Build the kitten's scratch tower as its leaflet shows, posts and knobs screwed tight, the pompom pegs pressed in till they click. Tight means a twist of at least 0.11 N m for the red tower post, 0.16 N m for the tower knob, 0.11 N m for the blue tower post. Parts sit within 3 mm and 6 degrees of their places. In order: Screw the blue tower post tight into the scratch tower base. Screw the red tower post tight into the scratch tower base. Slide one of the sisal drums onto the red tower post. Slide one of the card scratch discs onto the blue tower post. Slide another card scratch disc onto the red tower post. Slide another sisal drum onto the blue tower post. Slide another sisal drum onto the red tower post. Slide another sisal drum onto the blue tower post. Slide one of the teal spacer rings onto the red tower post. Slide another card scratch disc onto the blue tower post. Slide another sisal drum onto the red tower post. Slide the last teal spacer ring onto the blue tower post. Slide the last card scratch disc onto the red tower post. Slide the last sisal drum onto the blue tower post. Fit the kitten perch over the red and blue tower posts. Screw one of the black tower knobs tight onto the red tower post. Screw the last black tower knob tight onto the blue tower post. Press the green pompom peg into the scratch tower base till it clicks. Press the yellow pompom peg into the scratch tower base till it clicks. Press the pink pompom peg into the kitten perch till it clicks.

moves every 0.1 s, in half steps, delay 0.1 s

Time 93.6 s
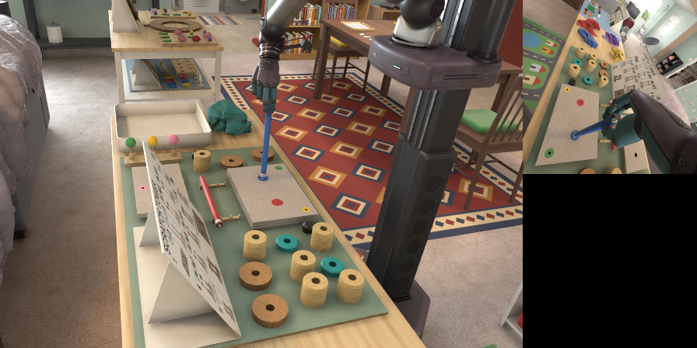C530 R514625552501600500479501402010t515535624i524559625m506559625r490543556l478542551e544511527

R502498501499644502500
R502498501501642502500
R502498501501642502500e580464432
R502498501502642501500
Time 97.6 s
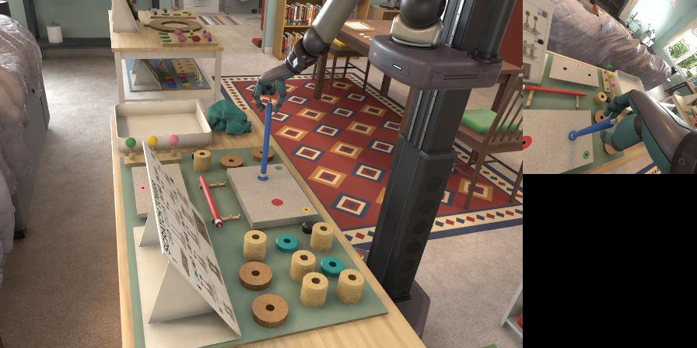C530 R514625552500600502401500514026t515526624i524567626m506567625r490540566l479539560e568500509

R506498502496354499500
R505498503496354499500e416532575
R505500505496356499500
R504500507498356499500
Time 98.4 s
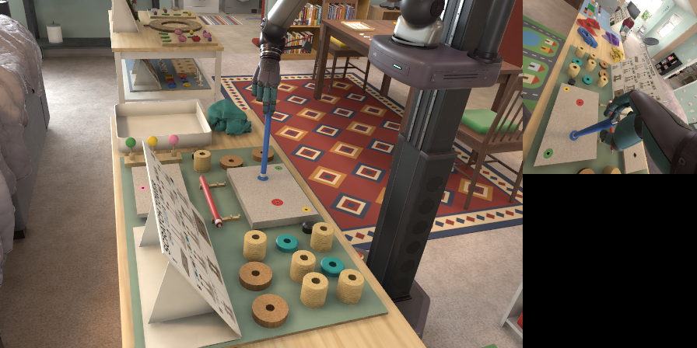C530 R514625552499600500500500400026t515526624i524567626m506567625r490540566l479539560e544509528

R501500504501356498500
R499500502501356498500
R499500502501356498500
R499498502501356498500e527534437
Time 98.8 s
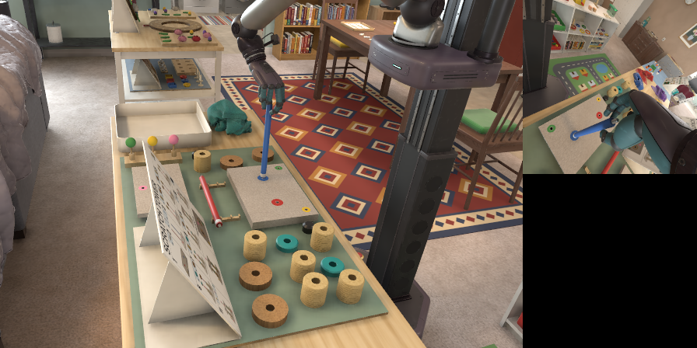C530 R514625552499600500576500435026t515526624i524567626m506567625r490540566l479539560e542517525

R500498500500356500500
R500498500500362500500t500505501i500494500m501495501
R500498500501402498500t500510501m501490501
R499498502502448499500t500507500i500494500m500495500
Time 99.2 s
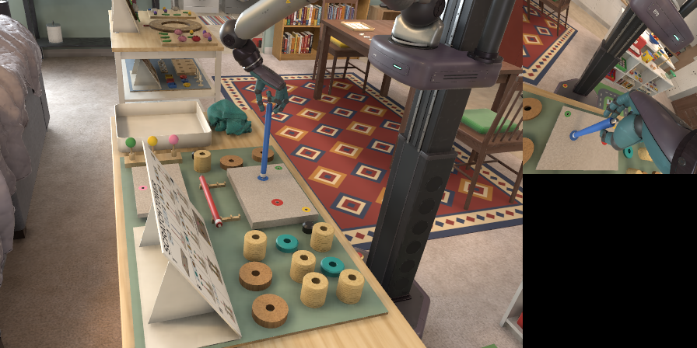C530 R514625552500600499599501512021t515528625i524564626m506565626r490540566l479539560e548521514

Rt500506500i500494500m500495500
Rt500504498i499498499m500498498
Rt501509497i499496498m500495498r500500497l500501498
Rt501510496l501500497
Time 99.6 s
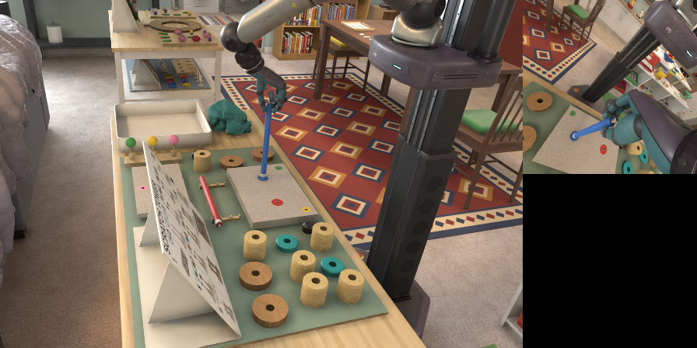C530 R514625552500600500597500525012t515533625i524560626m507560626r490540566l479539560e551521511

Rr500500497l501501497
R503498503i499495499m499495498r500500497l501501497
Rr500500497
Rr500500497l500500498
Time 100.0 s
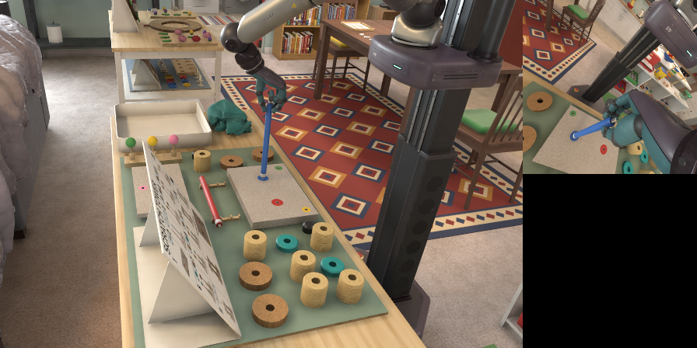C530 R514625552500600500597500525011t515534624i524560625m506559625r490540562l479540556e551521511

Rr500500497l500500498
hold
Rt501510497r500501497l500501498
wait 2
R501498502499548502500r499501499l500501498
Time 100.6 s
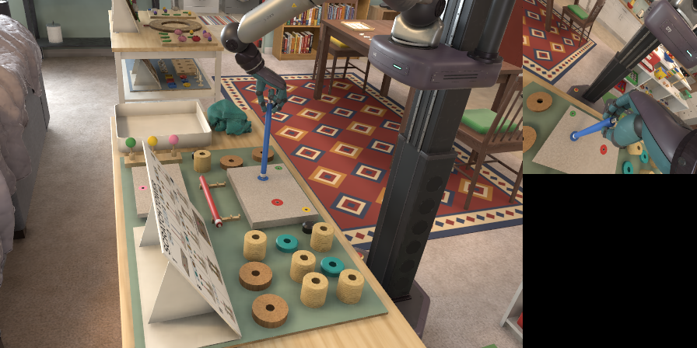C530 R514625552500600500597500525011t515534624i524559625m506559625r490541558l479541552e551521510

R501498502499594502500
R501498504498632499500
R501498504498642499500t502512497i499495498r500501499
R503498503498644499500t502513496i499494498m500496498
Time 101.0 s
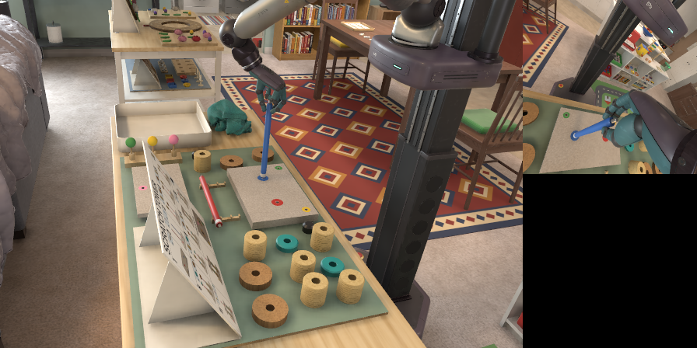C530 R514625552500600501599501483010t514534624i524559625m506558625r490542557l478542551e546521517

R503498503498646501500t503514496m500495498r500501499
R503498503498646501500
R501498502498646501500
R501498502500644500500
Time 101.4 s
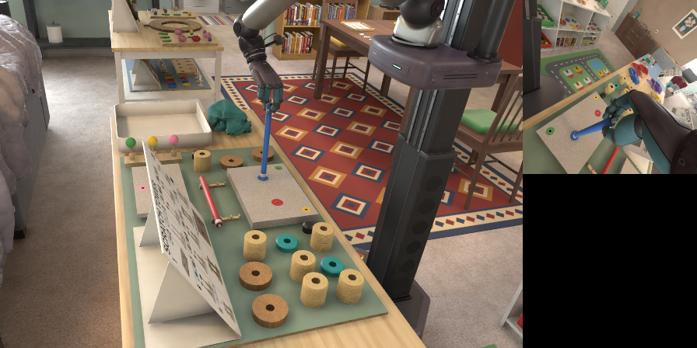C530 R514625552500600500552500415009t514534624i524559625m506559625r490543556l478542551e542516526

R502498501500644500500e524454504
R504498501500644500500
R504498501499644502500
R502498501499644502500e551456464
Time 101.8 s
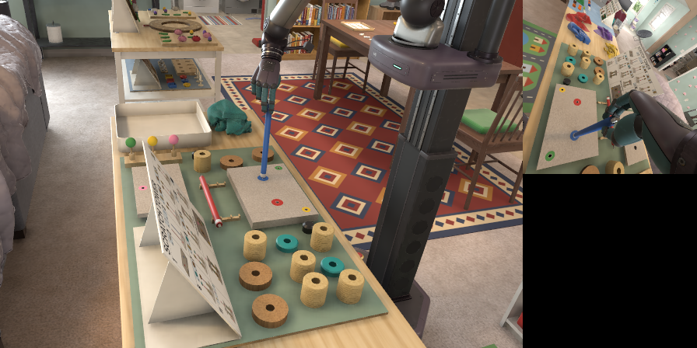C530 R514625552500600500470500405009t514534624i524559625m506558625r490543556l478542551e545508528

R502498501500644500500i498493497
R502498501502644501500e577468429
R502498501502646501500
R502498501502646501500e602490405
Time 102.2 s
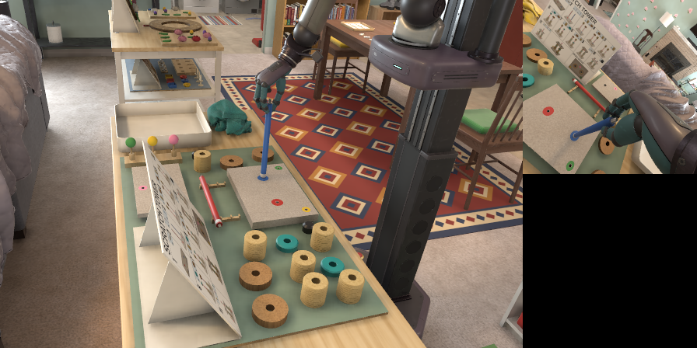C530 R514626552501600500408500460009t515534624i524559625m506558625r490543556l478542551e554501522

R501498502502646501500
R501498502502644501500
R502498501501644502500
R502498501499644502500e571572411
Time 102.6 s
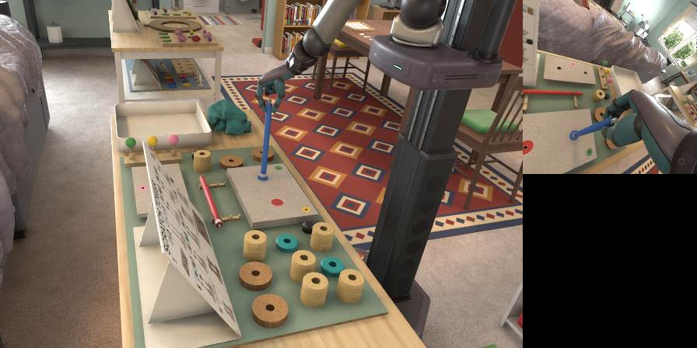C530 R514626552501600500410501544009t515533624i523559625m506557624r490543556l478542551e570500506

R500498500500644500500m501498499
R500498500501644498500
R498498499502644499500
R498498501502644499500
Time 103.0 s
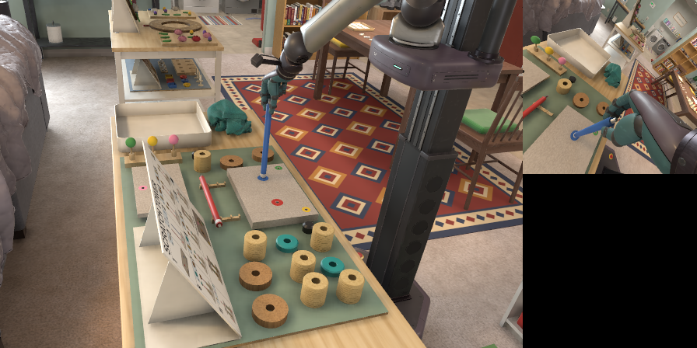C530 R514626552500600499475501597010t515534624i523559625m506557625r490543556l478542551e579512494

R498498501501644498500
R499498504501644498500
R499500504499644498500
R499500504499642498500
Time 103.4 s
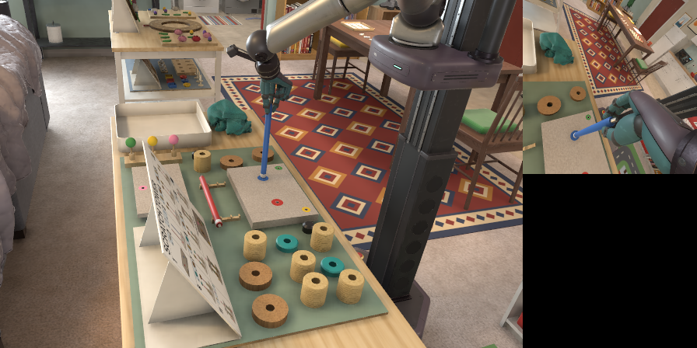C530 R514626551499600500557501582010t514534624i524559625m507558625r490543556l478542550e566523497

R499498504498636499500
R501498504499596498500
R501498504t502511497i499495499
R501498504500516500500t501504499i500498500m500499500
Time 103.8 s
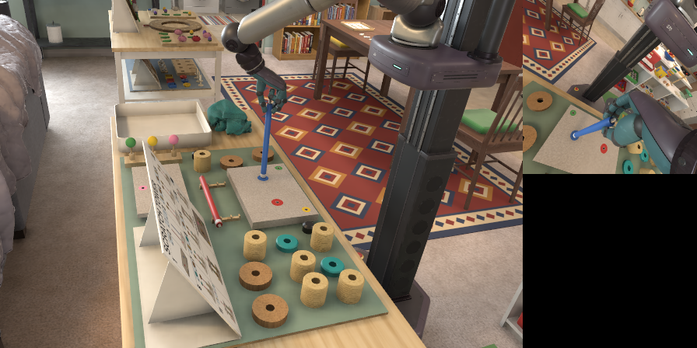C530 R514626552500600500598500518010t514534624i524559625m507558625r490543556l478542550e551525508

Rt500499500i500501500m500501500
Rt500497500i500503500m500503500
R501500504500492500500t500495500i500505500m500505500
R501500504500452500500t501493500i500508500m500508500r500498504l500498504
